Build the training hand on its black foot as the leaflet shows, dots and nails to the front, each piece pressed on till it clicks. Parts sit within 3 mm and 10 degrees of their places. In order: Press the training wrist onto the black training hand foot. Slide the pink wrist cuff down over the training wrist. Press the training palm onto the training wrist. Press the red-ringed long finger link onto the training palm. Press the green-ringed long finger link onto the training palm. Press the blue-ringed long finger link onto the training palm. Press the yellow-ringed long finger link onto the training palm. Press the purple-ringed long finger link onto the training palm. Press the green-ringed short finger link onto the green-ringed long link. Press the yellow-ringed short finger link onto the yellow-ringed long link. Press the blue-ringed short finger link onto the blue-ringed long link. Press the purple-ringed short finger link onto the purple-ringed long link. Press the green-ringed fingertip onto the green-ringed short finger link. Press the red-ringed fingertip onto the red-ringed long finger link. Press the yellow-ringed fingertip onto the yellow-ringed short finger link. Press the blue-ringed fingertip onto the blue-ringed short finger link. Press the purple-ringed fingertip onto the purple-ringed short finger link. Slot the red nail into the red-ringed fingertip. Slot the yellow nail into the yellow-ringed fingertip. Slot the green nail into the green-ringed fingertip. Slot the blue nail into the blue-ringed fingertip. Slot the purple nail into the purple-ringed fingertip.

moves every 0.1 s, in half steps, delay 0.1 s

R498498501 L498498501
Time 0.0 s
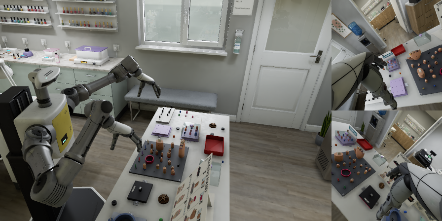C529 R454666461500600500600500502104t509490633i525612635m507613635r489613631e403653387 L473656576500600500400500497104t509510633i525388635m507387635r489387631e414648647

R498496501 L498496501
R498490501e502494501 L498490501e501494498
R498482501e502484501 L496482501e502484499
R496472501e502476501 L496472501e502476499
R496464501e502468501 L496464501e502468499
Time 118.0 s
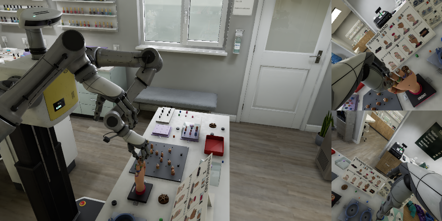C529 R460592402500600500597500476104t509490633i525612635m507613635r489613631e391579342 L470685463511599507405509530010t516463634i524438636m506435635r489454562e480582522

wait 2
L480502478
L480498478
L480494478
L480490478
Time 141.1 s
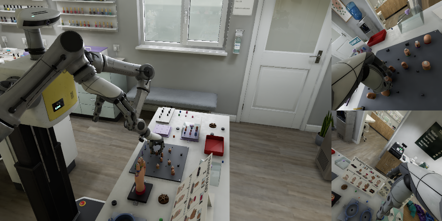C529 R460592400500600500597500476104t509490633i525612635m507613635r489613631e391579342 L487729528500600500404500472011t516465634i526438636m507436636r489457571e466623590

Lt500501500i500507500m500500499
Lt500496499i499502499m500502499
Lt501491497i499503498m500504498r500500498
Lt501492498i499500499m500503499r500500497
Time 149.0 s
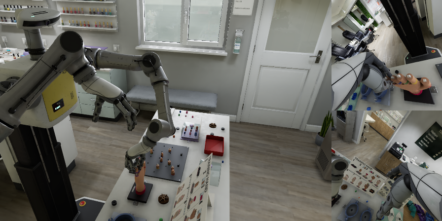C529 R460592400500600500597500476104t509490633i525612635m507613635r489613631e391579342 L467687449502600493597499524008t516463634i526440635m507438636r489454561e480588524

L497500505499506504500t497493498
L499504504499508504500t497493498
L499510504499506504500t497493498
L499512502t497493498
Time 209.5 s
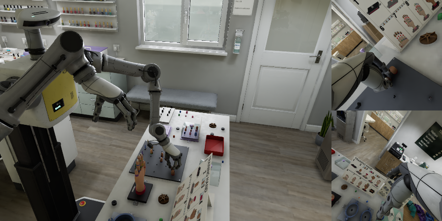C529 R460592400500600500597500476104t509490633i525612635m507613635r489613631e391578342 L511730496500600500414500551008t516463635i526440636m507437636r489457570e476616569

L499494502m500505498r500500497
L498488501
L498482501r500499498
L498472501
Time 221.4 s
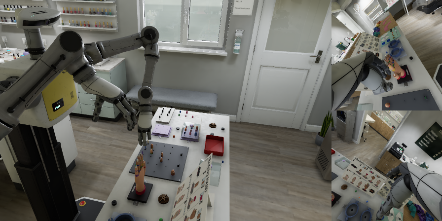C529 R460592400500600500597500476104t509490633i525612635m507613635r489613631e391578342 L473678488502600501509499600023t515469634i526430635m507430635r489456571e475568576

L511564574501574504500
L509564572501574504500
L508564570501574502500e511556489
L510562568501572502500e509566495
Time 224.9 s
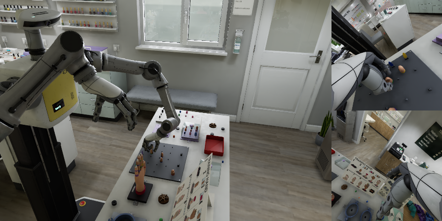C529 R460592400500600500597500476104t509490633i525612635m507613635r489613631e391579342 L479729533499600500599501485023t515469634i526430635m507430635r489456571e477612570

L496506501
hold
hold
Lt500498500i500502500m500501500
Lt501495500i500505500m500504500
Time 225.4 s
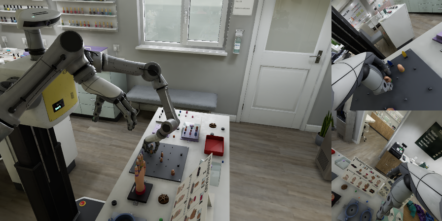C529 R460592400500600500597500476104t509490633i525612635m507613635r489613631e391579342 L479730532500600500599500485022t515469634i526430635m507430635r489456571e477614569

Lt501495500
Lt501495500i499505500m500505500
Lt501496500i499505500m500505500
Lt501496500i500505500m500505500
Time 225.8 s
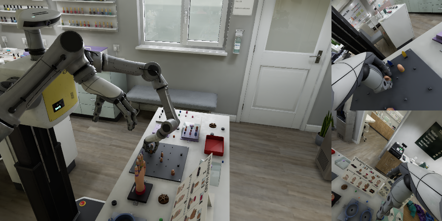C529 R460592400500600500597500476104t509490633i525612635m507613635r489613631e391579342 L479730532500600500599500485012t516463635i525437636m507435636r489456571e477613569

Lt500501500i500505500m500499500
hold
Lt501494498i499502499m500503498
Lt501490498m500505499r500500497
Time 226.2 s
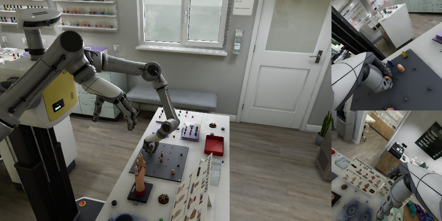C529 R460592400500600500597500476104t509490633i525612635m507613635r489613631e391579342 L479730532500600500599500485011t516464635i526440636m507435635r489456571e477613569

Lt501492498i500500499m500504499
Li500501499r500500497
L499494502i500502499r500500497
L499488502i499503499m500504498
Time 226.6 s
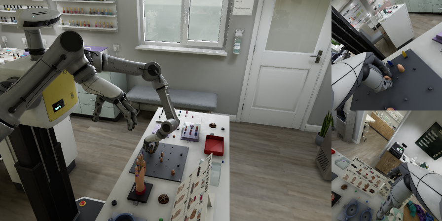C529 R460592400500600500597500476104t509490633i525612635m507613635r489613631e391579342 L479730533500600500599500485009t516462634i526439635m507435636r489456567e477613569

L498482501m500505498r500499497
L498474501
L498468501
L498472501
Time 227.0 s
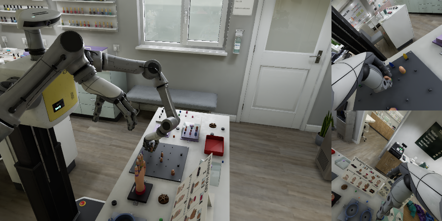C529 R460592400500600500597500476104t509490633i525612635m507613635r489613631e391579342 L479726533500600500599500485009t516462634i525439635m507435636r489455565e477611570

L498480501t501493498r500500499
Lt501493498
Lt501493498
Lt500493498r500499499
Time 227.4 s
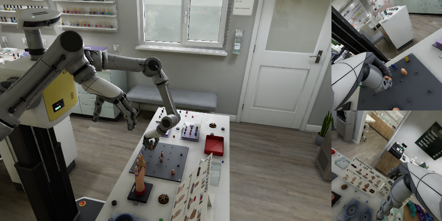C529 R460592400500600500597500476104t509490633i525612635m507613635r489613631e391579342 L479723532500600500599500485009t516462634i525439635m507435636r489455564e478607571

Lt500493498m500505498
Lt500493498
L498494499500496500500t500493498
L496490493502490499500t500493498
L494476477501470498500t500492498r500500499
L494464460499450498500t500492498m500506498
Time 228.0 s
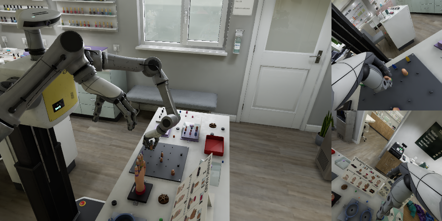C529 R460592400500600500597500476104t509490633i525612635m507613635r489613631e391579342 L479722531500600501600500490009t516462634i525439635m507435636r489454563e477606572

L491452451499438498500
L490448447499432498500e494472531
L489446445499428498500e491468536
L489448445498428499500e490470534
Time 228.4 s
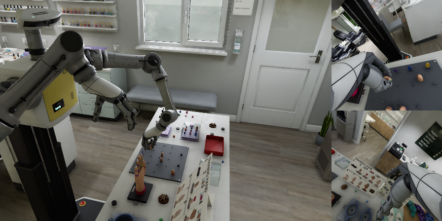C529 R460592401500600500597500476104t509490633i525612635m507613635r489613631e391579342 L478714522501600502596498528009t516462634i525439635m507435636r489454562e477602577

L489448445498428499500e490470532
L491446444498428499500e489464530
Re505502503 L489448445498428499500e492466525
L489446445499428496500e494460516
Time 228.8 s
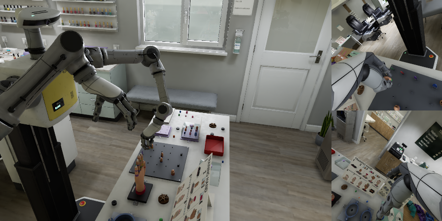C529 R460592401500600500597500476104t509490633i525612635m507613635r489613631e391578342 L476703511501600503570497571009t516462634i525439635m507435636r489454562e475594584

L489446443499428496500e500452500
L489444443497428497500e506438478
L489446443497428497500
L487448443497428497500
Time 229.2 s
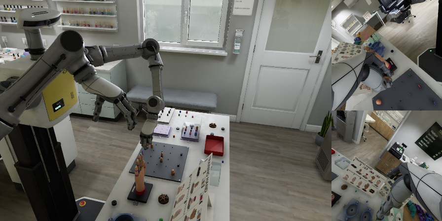C529 R460592401500600500597500476104t509490633i525612635m507613635r489613631e391578342 L474692499502600504526496597009t516462634i525439635m507435636r489454562e475583583

L488446441497428497500
L489446443498430494500
L489448445498430494500e508440407
L490450447500430494500e507472426
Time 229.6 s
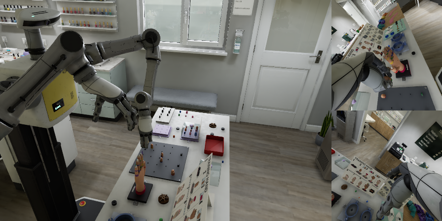C529 R460592400500600500597500476104t509490633i525612635m507613635r489613631e391578342 L472681485502600503470498595009t516462634i525439635m507435636r489454562e478563563

L490456449500432494500e509502442
L489462451500434494500t501493498i500501500m499506497
L486470442500430494500
L485474429500426494500e497494358
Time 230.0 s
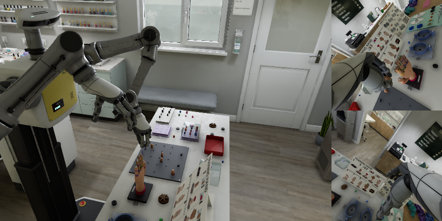C529 R460592400500600500597500476104t509490633i525612635m507613635r489613631e391578342 L471673476503600504433499574009t516462634i525439635m507435636r489454562e479563553

L485484427500428494500e487500352
L485492436500438492500e485508374
L489498457500458494500e487512414
L492498479501478496500e491508453
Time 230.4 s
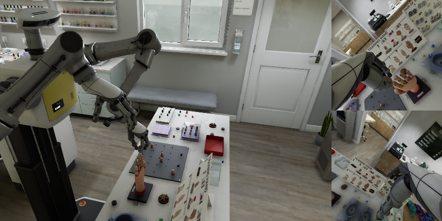C529 R460592400500600500597500476104t509490633i525612635m507613635r489613631e391578342 L468670460504600505404502529009t516462634i526439635m507436635r489454562e477563523

L497498497499492498500e495504481
hold
hold
hold
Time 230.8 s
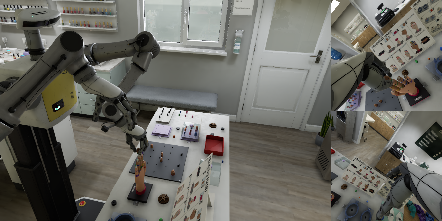C529 R460592401500600500597500476104t509490633i525612635m507613635r489613631e391578342 L468670459504600506403503524009t516462634i526439635m507436635r489454562e476563521

hold
hold
hold
hold
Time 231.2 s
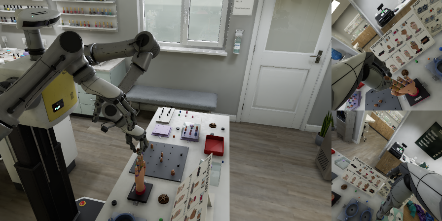C529 R460592400500600500597500476104t509490633i525612635m507613635r489613631e391578342 L468670458504600506403503524009t516462634i526439635m507436635r489454562e476564521

hold
hold
hold
L501500502
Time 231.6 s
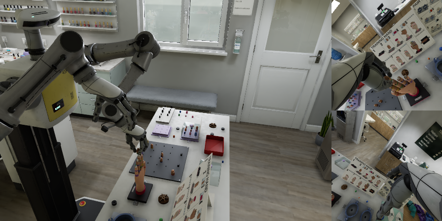C529 R460592400500600500597500476104t509490633i525612635m507613635r489613631e391578342 L468670459504600506403503524009t516462634i526439635m507436635r489454562e476564521

L501500502496500501500
L503502503492500502500
L503504505490500503500
L502510506
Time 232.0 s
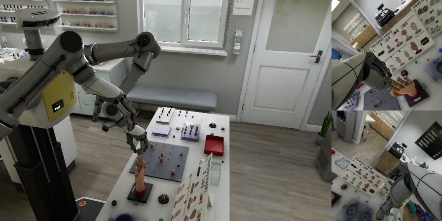C529 R460592400500600500597500476104t509490633i525612635m507613635r489613631e391578342 L469670459503600502403503524009t516462634i526439635m507436635r489454562e478565524

L499512504
L499510502
hold
hold
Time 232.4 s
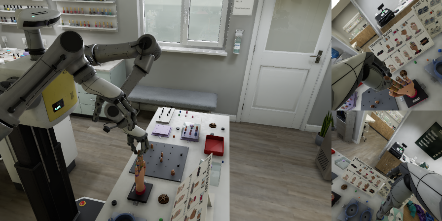C529 R460592400500600500597500476104t509490633i525612635m507613635r489613631e391578342 L469672459503600501403502524009t516462634i526439635m507436635r489454562e478567524

L499500502
hold
hold
Lt501490497i499503499m500507497
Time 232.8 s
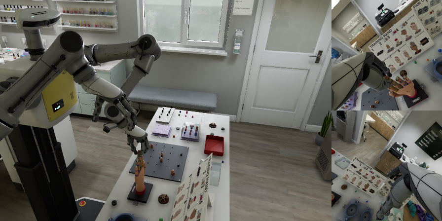C529 R460592400500600500597500476104t509490633i525612635m507613635r489613631e391578342 L469672459503600501403503524009t516462634i526439635m507436635r489454562e478568524

Lt501482494i499507497m500510495
L499502502t502475490i498511496m499514493
L499506502t502475490i498510496r500499499
L499512504t502475490i498508497m499514493
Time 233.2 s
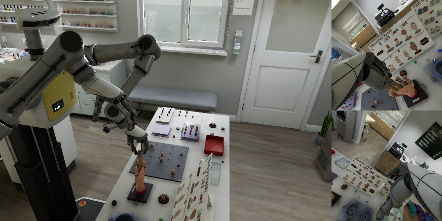C529 R460592400500600500597500476104t509490633i525612635m507613635r489613631e391578342 L469673459503600501403503524006t517461634i526442635m506436635r489454562e478568524

L499516504t502476491
L499516504t502477491m500515493r500500499
L499516504t502477491e500512492
L499514504t502477491
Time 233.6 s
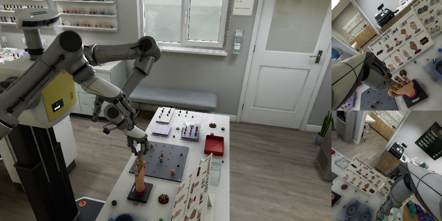C529 R460592400500600500597500476104t509490633i525612635m507613635r489613631e391578342 L469674459503600501403503524005t517460634i526442634m506436635r489453561e479570524

Lt501477491
Lt501477491
Lt501477491i498506498
Lt501477491
L499504504t501477491
L499502504t501477491
L499500504t501477491
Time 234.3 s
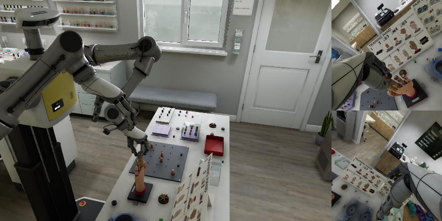C529 R460592400500600500597500476104t509490633i525612635m507613635r489613631e391578342 L469675459503600501403503524005t517460634i525442635m506436635r489454560e478570523

Lt501477491
L499500502t501477491
Lt501477491
Lt501477491
Lt500477491
Lt500483494i499505498m500512495
Lt500494498i500502499m500504498
L499502504t500501500i500499500m500499500
L499504504
Li499499500m500499500
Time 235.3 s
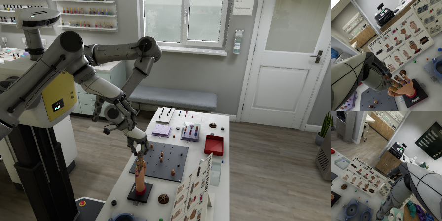C529 R460592400500600500597500476104t509490633i525612635m507613635r489613631e391578342 L469675459503600501403503524009t516463634i526441635m506434635r489454560e478570523

Lt500500499i500499500m500499500
L499498502t500502500i500497500m500497500
Lt499506500i500490500m500493500r500501503
L499496502t499507500i500488500r500501506
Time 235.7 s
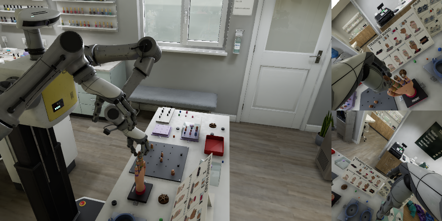C529 R460592400500600500597500476104t509490633i525612635m507613635r489613631e391578342 L469675459503600501403503524012t516464634i525438635m506432635r489454560e478570523

L499492502t499505500i500492500m501497500r500501506
L499484502t500501500i500498500m501501500r500501506
L499466504500502500500m501503500r500501505
L502452506500506500500m500502500r500502504e492456517
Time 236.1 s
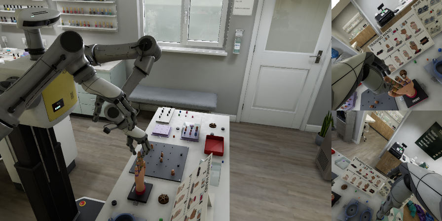C529 R460592400500600500597500476104t509490633i525612635m507613635r489613631e391578342 L469673459503600501403503524024t515469634i525429635m507428635r489455568e478569524

L511462511500524500500
L521488517500542500500t500502500i500499500m500498500
L531514525501558502500e512506584
L536528528501570502500e513516594
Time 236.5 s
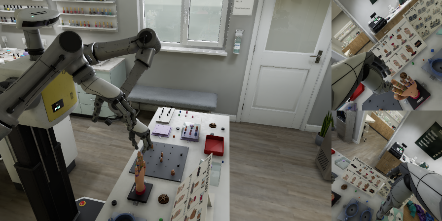C529 R460592400500600500597500476104t509490633i525612635m507613635r489613631e391578342 L473668461503600501413502549025t515470634i525429635m507428635r489457571e479562536

L537536529501574502500e510524592
L537538529501574502500e507528587
L535538530501574502500e503532580
L537536529501576502500e502536568
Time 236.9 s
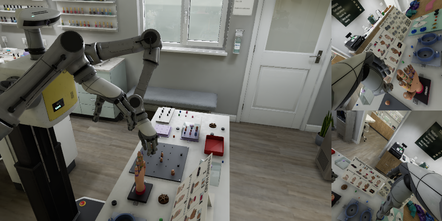C529 R460592400500600500597500476104t509490633i525612635m507613635r489613631e391578342 L481676466503600501449500586026t515471634i525429635m507428635r489457571e480567552

L537536531501576502500e502542555
L539536531501574502500
L537538531501574502500
L537538531501574502500
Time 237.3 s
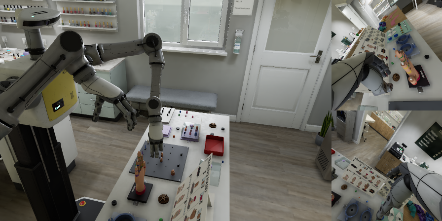C529 R460592400500600500597500476104t509490633i525612635m507613635r489613631e391578342 L489683472503600501500499600026t515471634i525429635m507428635r489457571e481575560

L537536529501574502500
L536536528501574504500
L536536528501574504500
L536536528501574502500
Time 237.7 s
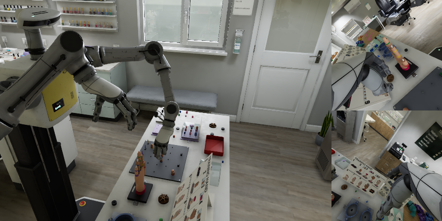C529 R460592400500600500597500476104t509490633i525612635m507613635r489613631e391578342 L495690477502600500545499590026t515471634i525429635m507428635r489457571e482583559

L536538528501576502500
L536538528502574501500
L536538526502574499500e495580421
L536536526502574499500e487588419
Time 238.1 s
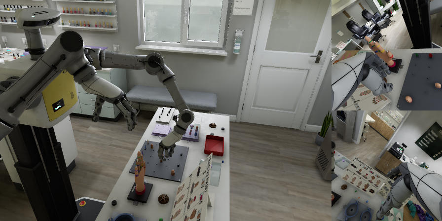C529 R460592400500600500597500476104t509490633i525612635m507613635r489613631e391578342 L505699482501600499587500549026t515471634i525429635m507428635r489457571e482599544

L534534526502570499500e482592416
L529530523502562499500e476590417
L517520516504544499500
L506510509504524499500
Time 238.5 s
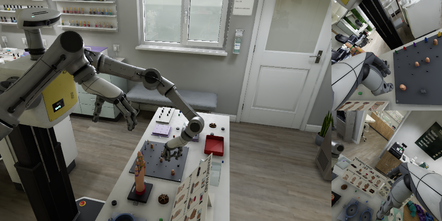C529 R460592400500600500597500476104t509490633i525612635m507613635r489613631e391578342 L511705486500600499600500508026t515471634i525429635m507428635r489457571e479613531

hold
hold
hold
hold
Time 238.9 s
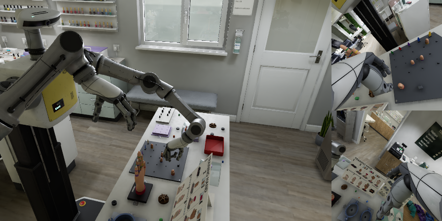C529 R460592400500600500597500476104t509490633i525612635m507613635r489613631e391578342 L511705487500600500600500505026t515471634i525429635m507428635r489457571e478615529

hold
hold
L495498505
hold
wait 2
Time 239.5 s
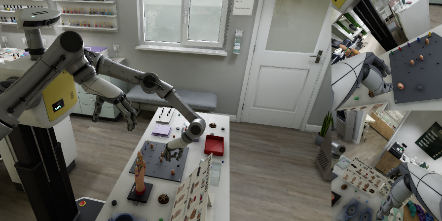C529 R460592400500600500597500476104t509490633i525612635m507613635r489613631e391578342 L511705487500600500600500505026t515471634i525429635m507428635r489457571e478615529

R499502502 L495502503
R499516502e507524502 L495516503e497528495
R497534503e507542502 L495532503e497546495
R497546505e506552500 L497544503e494560493
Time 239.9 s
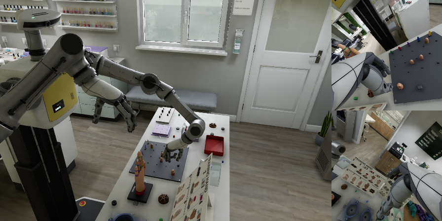C529 R460596400500600500597500476104t509490633i525612635m507613635r489613631e391582342 L511709487500600500600500505026t515471634i525429635m507428635r489457571e478618529

R499546504e504548501 L499544502e493560489
R499540502e504544501 L497540503e495554491
R497526503e505534503 L497526505e499538496
R497508503
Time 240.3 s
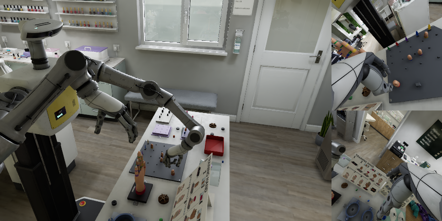C529 R460605400500600500597500476104t509490633i525612635m507613635r489613631e391591342 L511718487500600500600500505026t515471634i525429635m507428635r489457571e478627529

hold
hold
hold
hold
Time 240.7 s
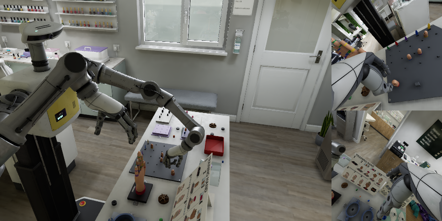C529 R460605400500600500597500476104t509490633i525612635m507613635r489613631e391591342 L511718487500600500600500505026t515471634i525429635m507428635r489457571e478627529

hold
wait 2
L495500503500502500500
L495504505500504500500
L496516507500506500500
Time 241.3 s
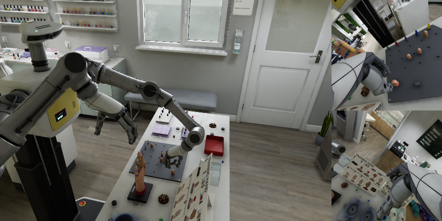C529 R460605400500600500597500476104t509490633i525612635m507613635r489613631e391591342 L511718487500600500600500504026t515471634i525429635m507428635r489457571e478627529

L496530509500506500500
L496540507
L496544507
L492538510
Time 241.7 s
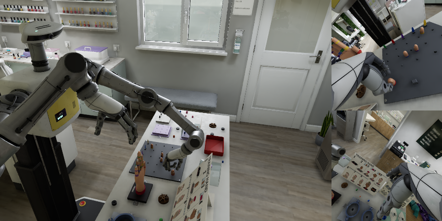C529 R460605400500600500597500476104t509490633i525612635m507613635r489613631e391591342 L512726488499600500600501501026t515471634i525429635m507428635r489457571e473639524

L491524505e456574475
L492508500499502498500e480534487
L492498494e504490499
L492496502
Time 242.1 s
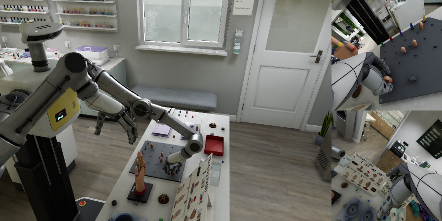C529 R460605400500600500597500476104t509490633i525612635m507613635r489613631e391591342 L511730488500600500600500500026t515471634i525429635m507428635r489457571e469646521

hold
hold
Lt500499500m500501500
Lt501496500i500503500m500505500
hold
